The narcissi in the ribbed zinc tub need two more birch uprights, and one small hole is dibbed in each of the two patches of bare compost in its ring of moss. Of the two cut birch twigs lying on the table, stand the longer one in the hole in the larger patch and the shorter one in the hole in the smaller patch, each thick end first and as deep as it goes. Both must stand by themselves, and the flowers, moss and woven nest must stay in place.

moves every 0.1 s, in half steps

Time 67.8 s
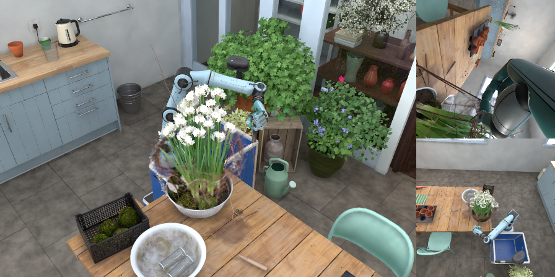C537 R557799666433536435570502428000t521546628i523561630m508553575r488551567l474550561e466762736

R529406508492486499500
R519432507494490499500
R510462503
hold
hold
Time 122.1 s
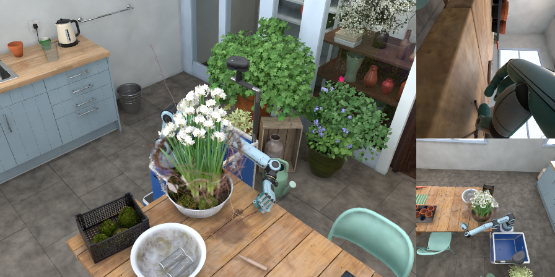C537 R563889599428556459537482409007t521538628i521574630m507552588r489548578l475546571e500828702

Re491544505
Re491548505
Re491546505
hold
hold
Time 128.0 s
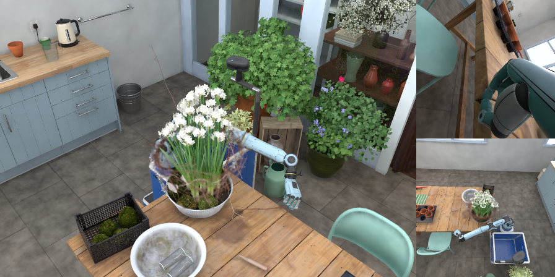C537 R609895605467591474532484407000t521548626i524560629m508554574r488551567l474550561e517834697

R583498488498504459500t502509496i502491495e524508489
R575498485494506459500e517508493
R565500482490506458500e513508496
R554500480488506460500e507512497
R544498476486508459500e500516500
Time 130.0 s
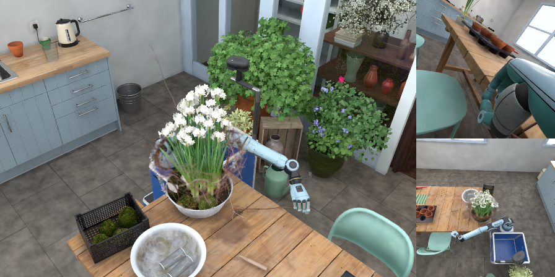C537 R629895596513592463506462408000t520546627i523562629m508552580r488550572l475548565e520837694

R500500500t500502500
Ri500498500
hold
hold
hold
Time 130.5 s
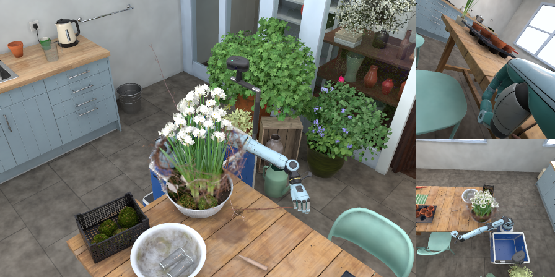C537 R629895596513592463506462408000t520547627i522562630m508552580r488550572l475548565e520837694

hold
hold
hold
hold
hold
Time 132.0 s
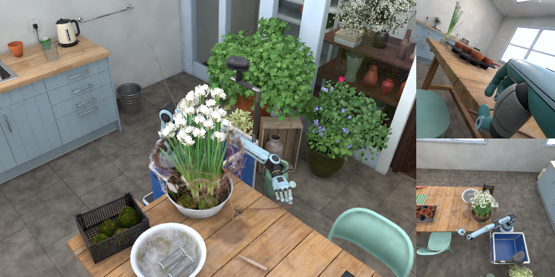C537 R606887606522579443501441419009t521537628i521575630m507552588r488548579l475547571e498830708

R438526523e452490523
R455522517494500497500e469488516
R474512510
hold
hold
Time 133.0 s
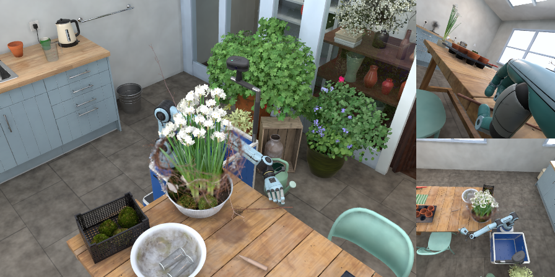C537 R599891608523577440500438421009t521537628i521575630m507552588r488548579l475547571e490828711

hold
hold
hold
hold
R503504496
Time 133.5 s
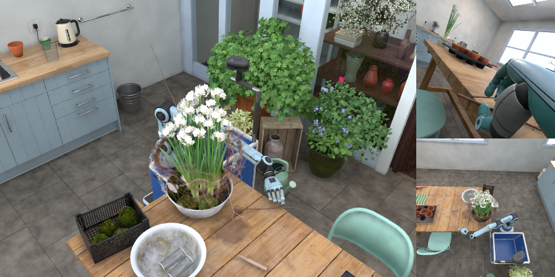C537 R599891608523577440500438421009t521537628i521575630m507552588r488548579l475547571e490828711

R505510493e511496492
R508520487e518494487
R508524485
R506524485
R506516485
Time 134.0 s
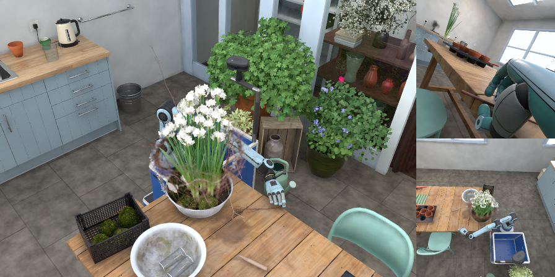C537 R600895606523577440500439421009t521537628i521575630m507552588r488548579l475547571e494828709

R504512488
R503506492
hold
hold
hold
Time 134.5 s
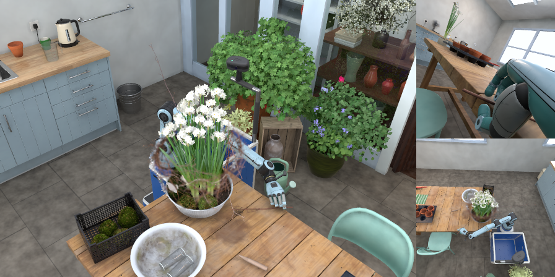C537 R601896604523577440500438421009t521537628i521575630m507552588r488548579l475547571e495829708

hold
hold
hold
hold
Rt500503500i500496500
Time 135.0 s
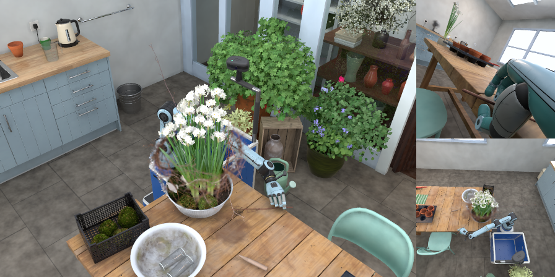C537 R601896604523577440500438421008t521537628i521575630m507552588r488548579l475547571e495829708

Rt500505500i501495500
Ri501495500
Ri501494499
Rt500502500i500495500
Rt500502500i500495500
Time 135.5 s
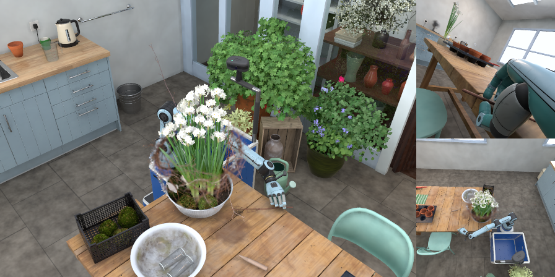C537 R601896604523577440500438421000t521542628i522567630m507552588r488548579l475547571e495829708

Rt500503500i500495500
Rt500504500i500499499
Rt500504500i500500499
Rt500499500i500499499
Rt500502498i501495498m500500499r500500499l500500499
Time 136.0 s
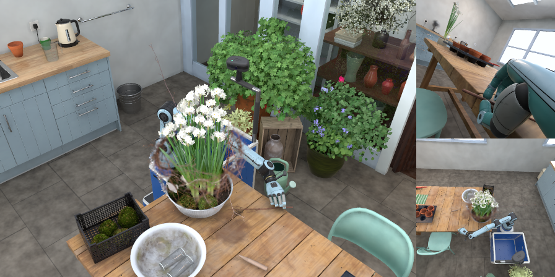C537 R601896604523577440500438421000t521545628i522566630m507552588r488548579l475547571e495829708

Rt501505496i502491496m500500496r500500496l500500497
Rt501506497i501493497l501501497
Rt500503499i500496499m500500496r500500496l501501497
Ri500497499m500500496r500500497l501501497
Rr500500497
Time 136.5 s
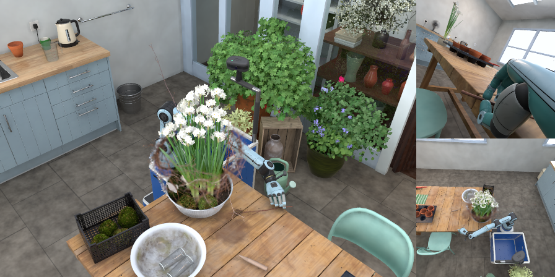C537 R601896604523577440500438421000t520545627i522564630m507552582r488548573l475548566e495829708

Rm500500496r500500497l500501497
Rt501503498m500500496r500501497
Rt501504498i501496498r500501497l500501497
Rt501505497i501495497m500501497r500501497
Rt501506497i501494497r500501497l500501498
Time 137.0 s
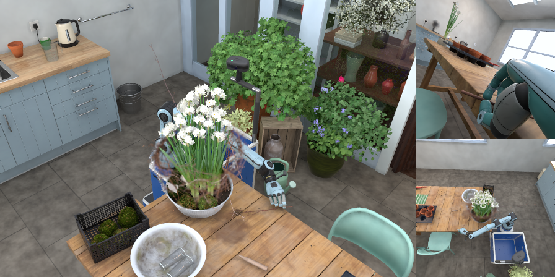C537 R601896604523577440500438421000t521546627i522564629m507552577r489549569l475549562e495829708

Rt501507497i501493497m500501498l500501498
Rt501508496i501492496m500501498r499501498
Rr499502499
hold
hold
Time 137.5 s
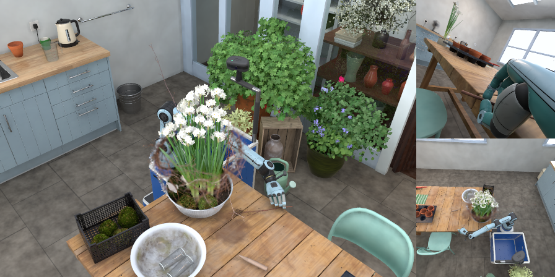C537 R601896604523577440500438421000t521546627i522564629m507554574r488551567l474550561e495829708

Rr500501499
hold
hold
hold
hold
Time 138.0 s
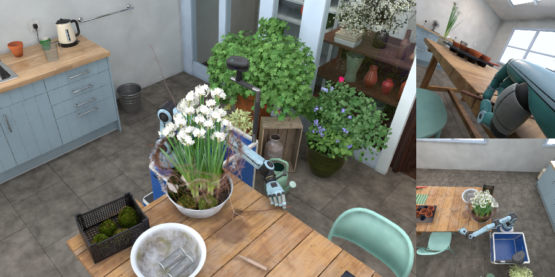C537 R601896604523577440500438421000t521546627i522564629m507554574r488551566l474550560e495829708

hold
hold
hold
hold
hold
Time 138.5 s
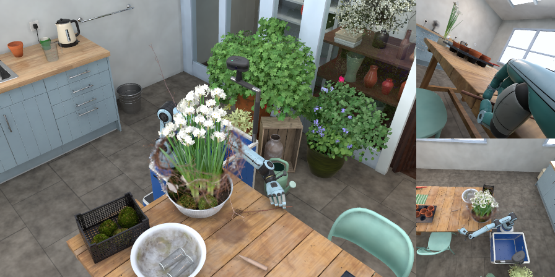C537 R601896604523577440500438421000t521546627i522564629m507554574r488551566l474550560e495829708

hold
hold
hold
hold
hold
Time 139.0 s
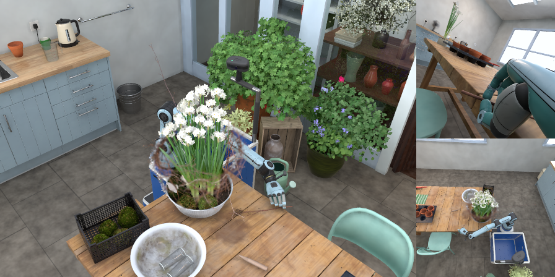C537 R601896604523577440500438421000t521546627i522564629m507554574r488551566l474550560e495829708

hold
hold
hold
hold
hold
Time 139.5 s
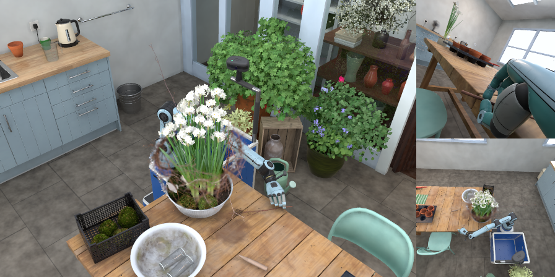C537 R601896604523577440500438421000t521546627i522564629m507554574r488551566l474550560e495829708

hold
hold
hold
hold
hold
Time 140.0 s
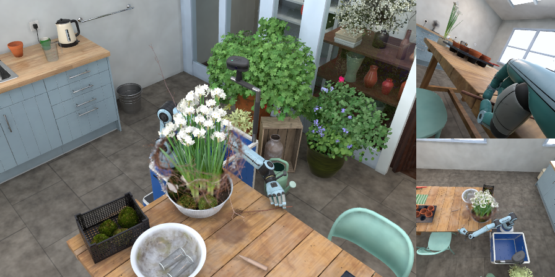C537 R601896604523577440500438421000t521546627i522564629m507554574r488551566l474550560e495829708

hold
hold
hold
hold
hold
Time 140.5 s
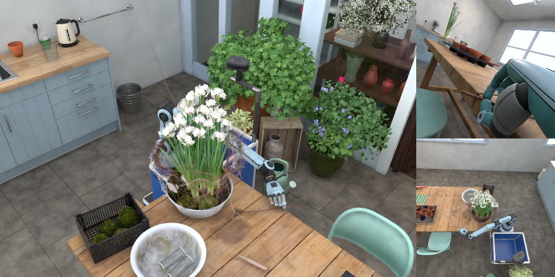C537 R601896604523577440500438421000t521546627i522564629m507554574r488551566l474550560e495829708

hold
hold
hold
hold
hold
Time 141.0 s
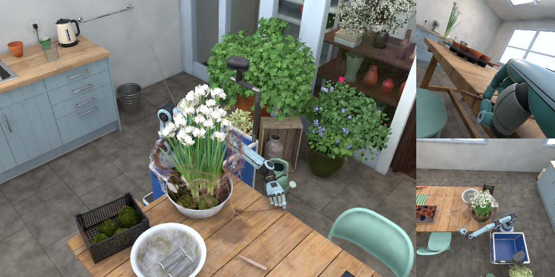C537 R601896604523577440500438421000t521546627i522564629m507554574r488551566l474550560e495829708

hold
hold
hold
hold
hold
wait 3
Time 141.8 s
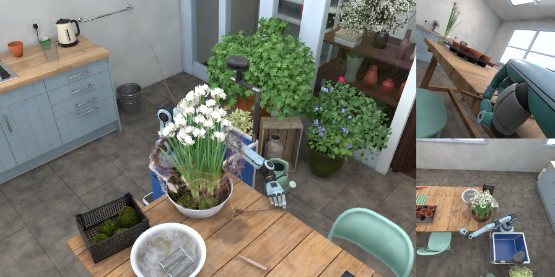C537 R601896604523577440500438421000t521546627i522564629m507554574r488551566l474550560e495829708

Rt501507497
hold
hold
hold
hold
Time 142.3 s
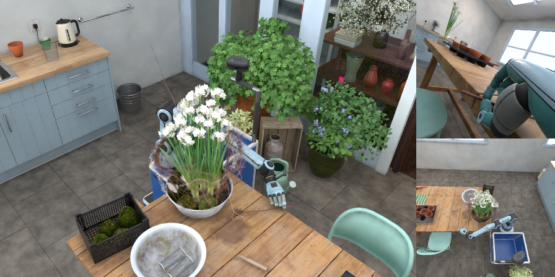C537 R601896604523577440500438421000t521546627i522564629m507554574r488551566l474550560e495829708

hold
hold
hold
hold
hold
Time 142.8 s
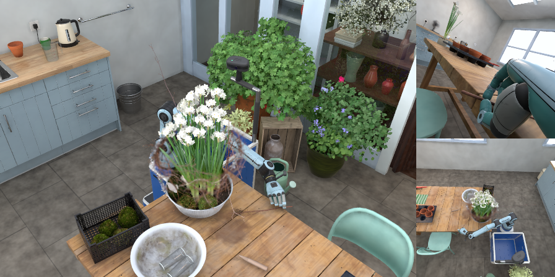C537 R601896604523577440500438421000t521546627i522564629m507554574r488551566l474550560e495829708

hold
hold
hold
hold
hold
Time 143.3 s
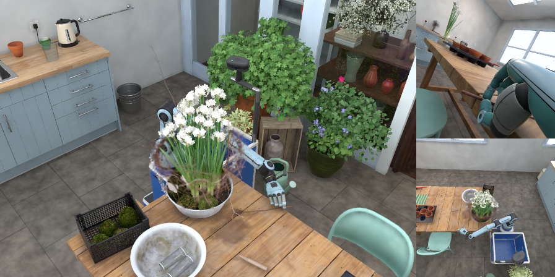C537 R601896604523577440500438421000t521546627i522564629m507554574r488551566l474550560e495829708

hold
hold
hold
hold
hold
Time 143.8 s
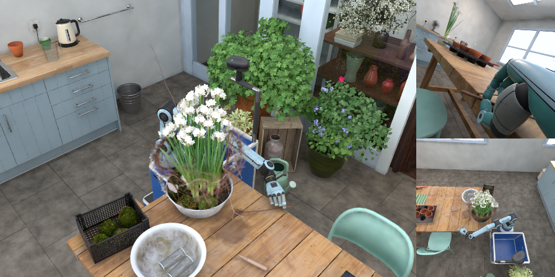C537 R601896604523577440500438421000t521546627i522564629m507554574r488551566l474550560e495829708

hold
hold
hold
hold
hold
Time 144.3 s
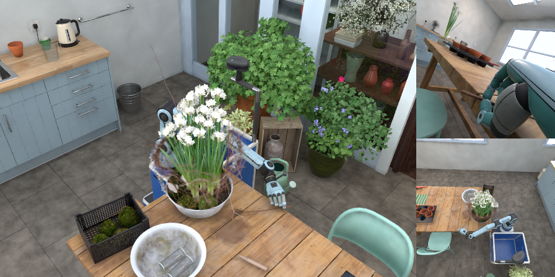C537 R601896604523577440500438421000t521546627i522564629m507554574r488551566l474550560e495829708

hold
hold
hold
hold
hold
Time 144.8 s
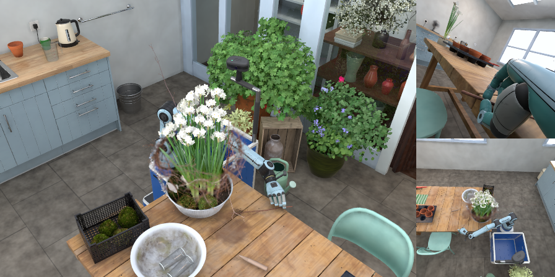C537 R601896604523577440500438421000t521546627i522564629m507554574r488551566l474550560e495829708

hold
hold
hold
hold
hold
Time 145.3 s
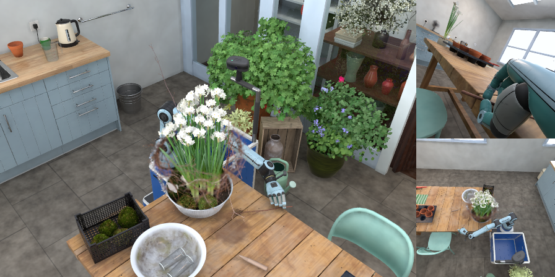C537 R601896604523577440500438421000t521546627i522564629m507554574r488551566l474550560e495829708

hold
hold
hold
hold
hold
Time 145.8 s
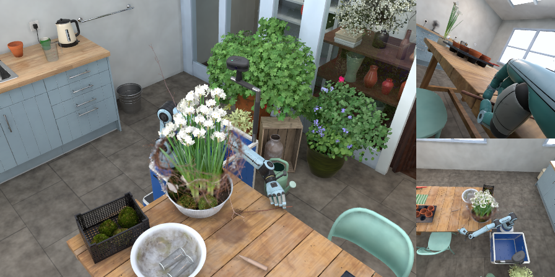C537 R601896604523577440500438421000t521546627i522564629m507554574r488551566l474550560e495829708

hold
hold
hold
hold
hold
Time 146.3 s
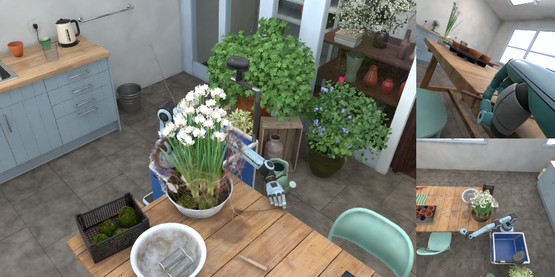C537 R601896604523577440500438421000t521546627i522564629m507554574r488551566l474550560e495829708

hold
hold
hold
hold
hold
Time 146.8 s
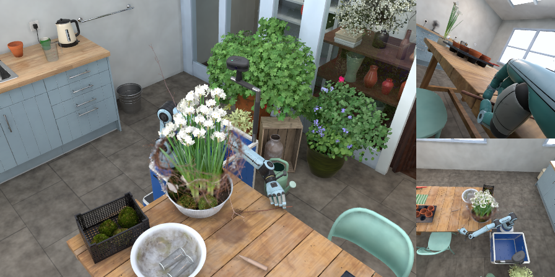C537 R601896604523577440500438421000t521546627i522564629m507554574r488551566l474550560e495829708

hold
hold
hold
hold
hold
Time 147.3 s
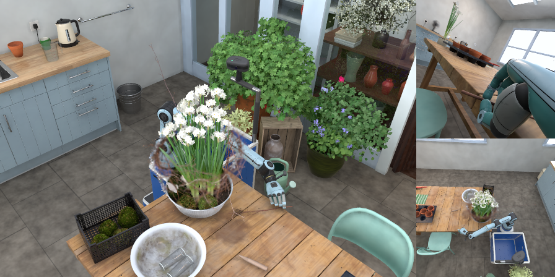C537 R601896604523577440500438421000t521546627i522564629m507554574r488551566l474550560e495829708

R502496500499500504500
R504492503499500510500t502511494i503487492m500500501r500500501l500499501
R507486507497496518500t502514493i503485490
R510482514494490523500t502510495i502490494m501500500r500500499l501500500
R515484519492482527500t501507497i501493496m500500499l500501499
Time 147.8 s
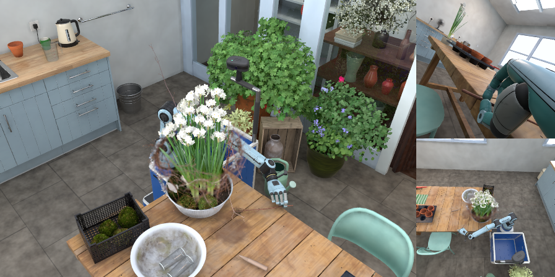C537 R602894606517577439509437423000t521547627i522563629m508554575r488551567l474550561e496827708

R517488523489478531500
R516492525489474531500
R516494527487472532500
R518494527487472532500t501505497i501494496m500500501r500500501l501499501
R518494527487472532500t501502499i501497498m500500502r500499502l501499502
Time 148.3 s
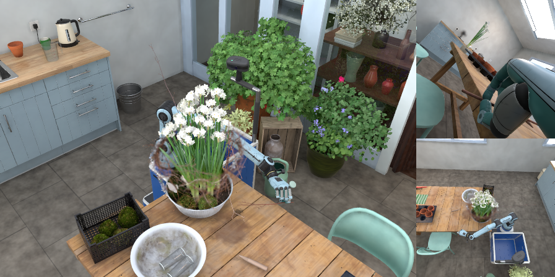C537 R605892611510575435538436433000t521546627i522563629m508553574r488551566l474550560e494824710

R518492525487474530500t501501500i500498499m500499504r500499503l501499503
R516494525489474531500m500499505r500499504l501499503
R516496527489472531500t501503499i501497498l501499503e491490507
R516496527487472532500t500505498i501496498r500499502
R518494527487472532500t500504499i501497499m500500502r500499501
